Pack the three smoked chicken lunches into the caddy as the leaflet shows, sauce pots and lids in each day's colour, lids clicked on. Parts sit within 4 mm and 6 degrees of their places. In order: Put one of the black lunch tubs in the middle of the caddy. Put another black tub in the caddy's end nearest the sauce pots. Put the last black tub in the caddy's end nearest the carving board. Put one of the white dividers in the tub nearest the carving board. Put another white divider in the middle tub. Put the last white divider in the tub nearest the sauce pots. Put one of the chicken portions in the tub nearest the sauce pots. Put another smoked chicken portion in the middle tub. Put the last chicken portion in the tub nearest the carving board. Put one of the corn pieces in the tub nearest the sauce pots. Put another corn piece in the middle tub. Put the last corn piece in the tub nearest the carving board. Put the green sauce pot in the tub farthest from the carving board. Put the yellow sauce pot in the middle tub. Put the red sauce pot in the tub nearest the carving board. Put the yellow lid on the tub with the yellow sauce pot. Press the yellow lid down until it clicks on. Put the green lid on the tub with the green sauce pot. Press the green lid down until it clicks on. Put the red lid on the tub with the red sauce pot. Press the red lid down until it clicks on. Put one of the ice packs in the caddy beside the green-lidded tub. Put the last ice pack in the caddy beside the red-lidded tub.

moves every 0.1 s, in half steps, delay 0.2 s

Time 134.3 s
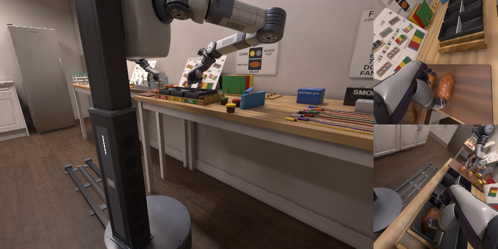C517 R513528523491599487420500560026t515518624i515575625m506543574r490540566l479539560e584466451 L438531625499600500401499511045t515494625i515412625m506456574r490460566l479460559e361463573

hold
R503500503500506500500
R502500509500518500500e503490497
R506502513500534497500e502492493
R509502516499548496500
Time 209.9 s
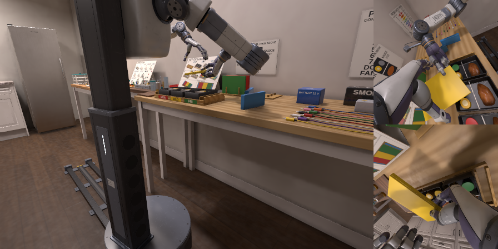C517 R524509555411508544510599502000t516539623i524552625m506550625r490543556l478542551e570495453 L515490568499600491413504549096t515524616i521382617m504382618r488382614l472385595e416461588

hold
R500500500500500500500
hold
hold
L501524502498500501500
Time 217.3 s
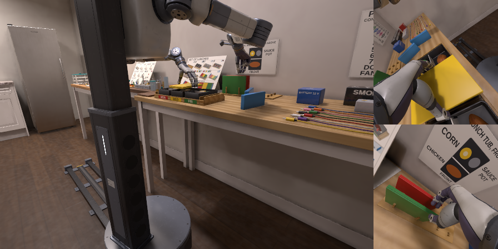C517 R588510572500600500569500572022t515529625i523565626m506565625r490540566l479539560e578469471 L501529554496600491430504571096t515519619i521387620m504388622r488388619l472396602e407479583

L500516500t498495502i499506502m500504501r500502501
L500510500t500498501i500502501m500501501r500501500
Lt500501499i500499499m500499499r500499499l500499499
Lt500503498i500497498m500497498r500497498l500497498
Lt503503498r500497498l500496497
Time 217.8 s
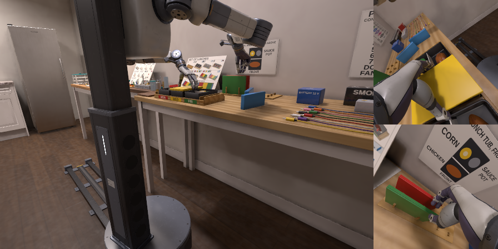C517 R588510572500600500569500572022t515529625i523565626m506565625r490540566l479539560e578469471 L501532554497600491430504571096t515520619i521386620m504387622r488388619l472396602e407480582

Lt501502499
L498498501t499501499m500499499l499496497
L500486500
L500474500500500500500
L496474495506498500500t500499501i500499499m500499500r500497498l499491493
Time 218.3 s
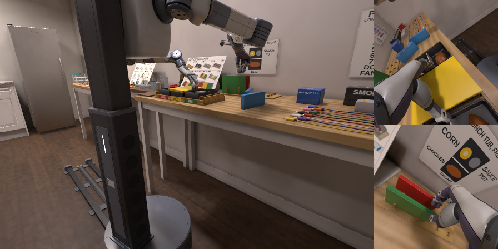C517 R588510572500600500569500572022t515529625i523565626m506565625r490540566l479539560e578469471 L501532554496600491430504571096t515523617i521384618m504385620r487385617l473395602e407480582

L492482494511496501500
L493492492508496501500r500498499
Li500501500l500496497
Ll499496497
Lt500496503i500506504m500506504r500507504l500508505
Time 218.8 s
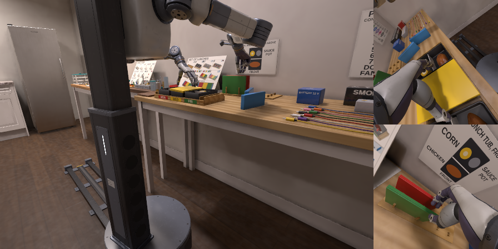C517 R588510572500600500569500572022t515529625i523565626m506565625r490540566l479539560e578469471 L500527554496600496428500570096t515522617i521383617m504384620r487382615l472389597e406478583

L500500500t500488506i500510507m500512506r500513506l500510507
Li500511507m500513505r500513505l500510507
Lt501486504i500513504m500512502r500512503l500507504
Lt501496501i500503501m500499500r500505501l500503501
Lt500494502i500502501m500499501r500503500l500501501
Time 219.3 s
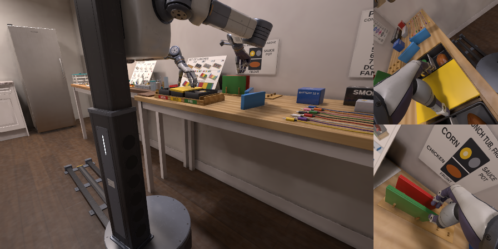C517 R588510572500600500569500572022t515529625i523565626m506565625r490540566l479539560e578469471 L500528553496600496428500570096t515512623i521393624m504396625r487395621l472397603e406478583

Lt500498500i500500499m500503500r500502500l500497499
Lm500505500l500501501
Lm500504500l501500500
Lt500497500i500501500m500501500r500501500l500503501
Lt499500500m500501500
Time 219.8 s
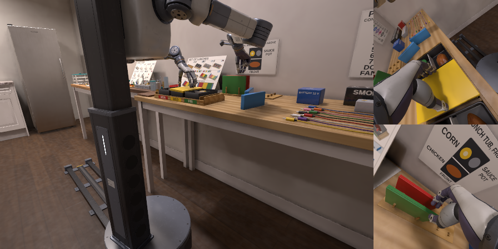C517 R588510572500600500569500572022t515529625i523565626m506565625r490540566l479539560e578469471 L500528554496600496429500570089t515505624i521401626m504400625r488400622l472399604e406478583

Lt500501500
Ll500502501
hold
Li500499500
hold
L502504499505500503500
L503510497509498508500
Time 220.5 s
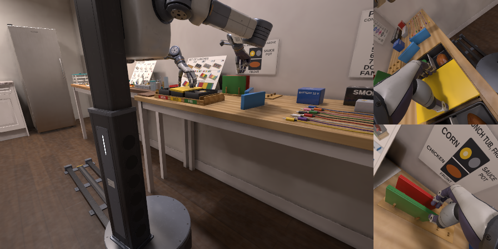C517 R588510572500600500569500572022t515529625i523565626m506565625r490540566l479539560e578469471 L500528554496600496428500570089t515505624i521402626m504401625r488401622l472403606e406478583

L505512496
L502514499503500503500
L495512504
L492510507t500499500
L491508508
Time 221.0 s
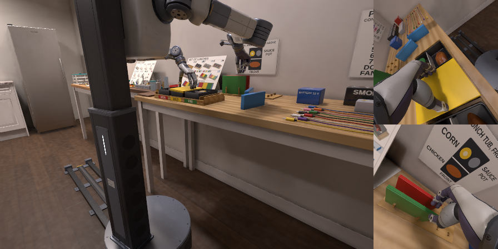C517 R588510572500600500569500572022t515529625i523565626m506565625r490540566l479539560e578469471 L500529553493600500428495569089t515505624i521401626m504402625r488401622l472403606e408477584

L491506508498500501500
L495498504496500498500
L502488499493500495500t500501500m500503501
L503486497495500494500
hold
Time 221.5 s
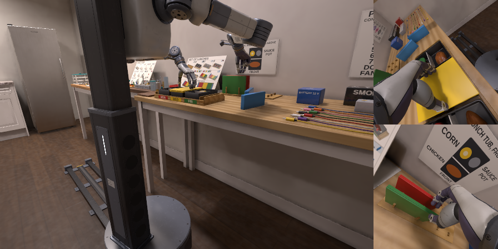C517 R588510572500600500569500572022t515529625i523565626m506565625r490540566l479539560e578469471 L499528554495600498428497570088t515504624i521401626m504401625r488401622l472403606e406477584

hold
hold
L500514500498500501500
L502528499
L500534497
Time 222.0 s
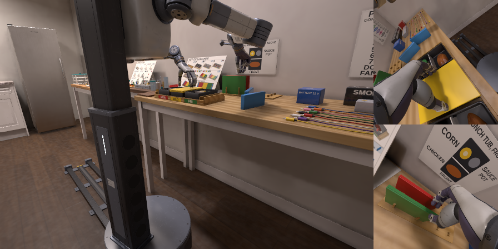C517 R588510572500600500569500572022t515529625i523565626m506565625r490540566l479539560e578469471 L500527554497600497428500570088t515505624i521401626m504402626r488401622l472403606e405478583

L499530498m500499500
L497530500
L497524503
L497508503500502506500e504494505
L497488503t500497501m499497502
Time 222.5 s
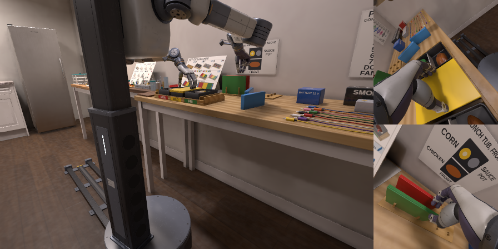C517 R588510571500600500569500572022t515529625i523565626m506565625r490540566l479539560e578469471 L500530553498600496428502569089t515507624i521401626m504404624r488401622l472403606e405480583

L498474501m499497502
L500464500t500499500
L499474498t500501500m500501500
Lt500501500
hold
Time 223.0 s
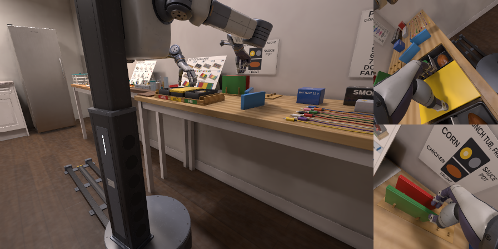C517 R588510572500600500569500572022t515529625i523565626m506565625r490540566l479539560e578469471 L500525554496600496429500570088t515504625i521401626m503400626r488401622l472403606e406477584

hold
hold
R499518498 L515480490500496500500t500507499i500494499m501493500r500493500l500494497
R499534498 L531460481499490498500t500516494i500482492m501481493r500483495l500484490
R502544499 L552436471497486500500t498517492i500483491
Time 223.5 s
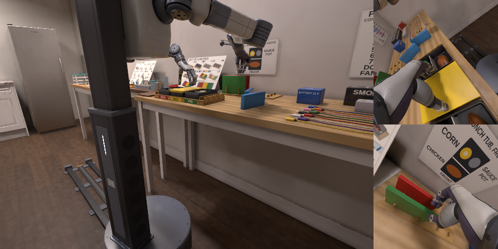C517 R588510572500600500569500572022t515529625i523565626m506565625r490540566l479539560e578469471 L500525553496600496429500570089t515505625i521401626m504401626r488401622l472403606e406476584

R503540500 L562424465497484500500t497512493m500488493r500488494l500490493
R500536500 L571412460497482500500t498506496r500494496l500494496
R499530498t500507500i500493500m500495500 L570412459497482500500e572458504
R500518500 L567416461496482498500t500501499e569456501
R500506500500500500500i500493500m500494500 L559424465496484498500t503500499
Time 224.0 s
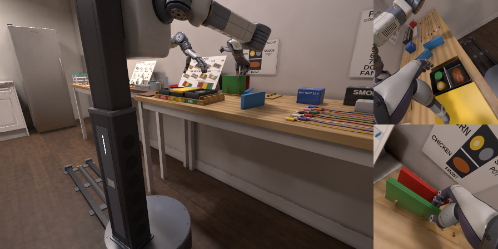C517 R588520572500600500569500572022t515529625i523565626m506565625r490540566l479539560e577473471 L514506545497600493420501560096t512524617i521383617m504382618r487382615l472385594e418471586

R500500500t500506500i500493500m500494500 L546442474497486500500
Rt500505500i500493500m500495500 L533460483497490500500t502500500
Rt500505500i500493499m500494500 L515480490
Rt500501500i500497499m500494500
Rt501512496i499493497m500496498
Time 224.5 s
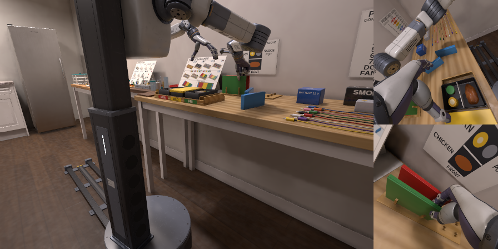C517 R588522572500600500569500572003t515537625i524555627m506556626r490540566l479539560e577474470 L527491538498600490413503550096t515524616i521383617m504382618r487381614l472386595e433462585

Rt503532485i496485493m499489492r500500498l500501498
Rt507546471i493477488m498482486r500500497l501500497
Rt508549466i492474486m498479485l501500497
Rt508548467m498479486r500500497l501501497
Rr500500497l501500498
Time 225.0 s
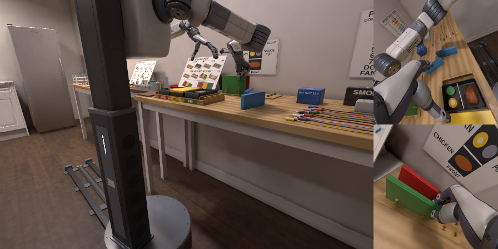C517 R588522572500600500569500572000t515540624i525552625m506553624r490540564l479539557e577474470 L527490538498599490413503550096t515524616i521383617m504382618r487381614l472386595e433462585

Rl500500498
Rm498480487r500500497l500500498
hold
Rr500501497l500501498
R500494500 L502500499
R500470500 L499500493
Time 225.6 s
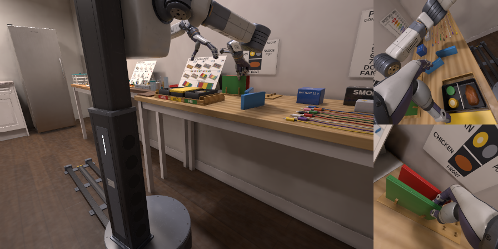C517 R588522572500600499570501572000t515540624i524552626m506553624r490540559l479540554e577474471 L527490538498599490413503550096t515524616i521383617m504382618r487381614l472386595e433462585

R500438500r499501498l500501499 L498498486
R496402498
R487388490500502503500e515452503
R469406476498512523500r500502499l500501499e514458498
R452446459492522543500
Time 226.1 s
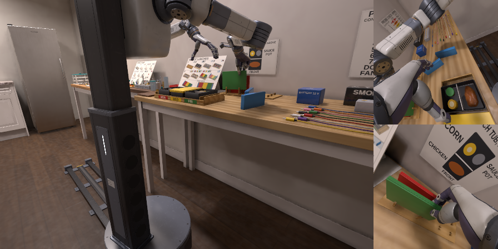C517 R588511571500600499570501572000t515540624i524552626m506553624r490542556l478541552e578470471 L527490536498599490413503550096t515524616i521383617m504382618r487381614l472386595e434462585

R440484446490528553500
R437506438492528552500
R441518440492530555500
R447520445491532557500
R452522447490532559500
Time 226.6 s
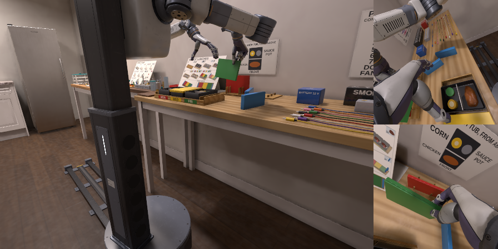C517 R575498561468595498577527558000t515540624i524552626m506553624r490543556l478542551e580467467 L526490536498599490413504550096t515524616i521383617m504382618r487381614l472386595e434462585

R448524442490534559500 L500502500
R444524438490534559500e501530433
R438526434490534559500
R437528433490534559500
R436530434490536559500
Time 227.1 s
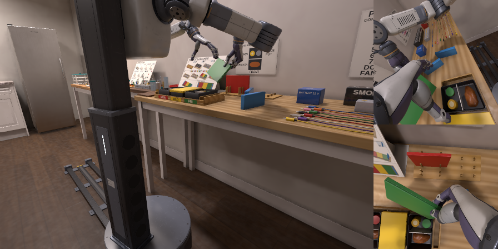C517 R560502547427568508566567532000t515540624i524552626m506553624r490543556l478542551e581475454 L527490536498599490413504550096t515524616i521383617m504382618r487381614l472386595e434462585

R436528434490536559500
R434528433490536556500
R434528433490536556500
R437526436490534553500
R447520448492528543500
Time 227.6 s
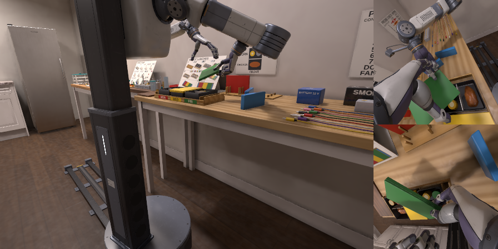C517 R542507531409527531532594510000t515540624i524552626m506553624r490543556l478542551e578481431 L527490536498599490413504550096t515524616i521383617m504382618r487381614l472386595e434462585

R464514465495520531500
R482508482496510517500
Rt510548467i492474485m498480488
hold
hold
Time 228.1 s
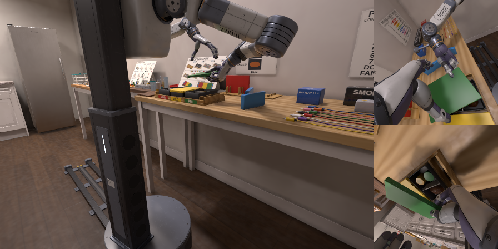C517 R531511520413500549500600500000t515540624i524552626m506553624r490543556l478542551e574480413 L526490536498599490413504550096t515524616i521383617m504382618r487381614l472386595e434462585

L499524498502500496500
L497548500502498493500
L496566501502496490500
L497566503502496490500
L497560500502498493500
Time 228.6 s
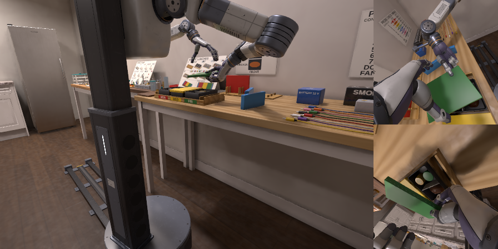C517 R531511520413500549500600500000t515540624i524552626m506553624r490543556l478542551e574480413 L526495535501600491413505549096t515524616i521383617m504382618r487381614l472386595e432465585

L500550497500500494500
L503540497e492516497
L502534499
L500518500
L500506500
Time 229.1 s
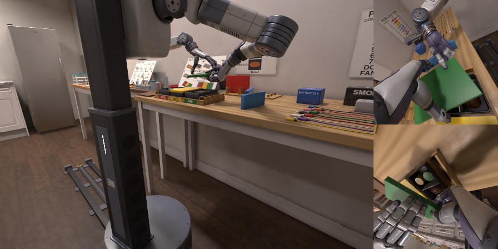C517 R531511520413500549500600500000t515540624i524552626m506553624r490543556l478542551e574480413 L526509535507599492413510548096t515524616i521383617m504382618r487381614l472386595e428474583

hold
Lt500498501i500503502m500504503r500505503l499505504
Lt500495503i500503503
Li500503503m500504503r500504503l500506504
Li500504503m500505503r500504503l500508505
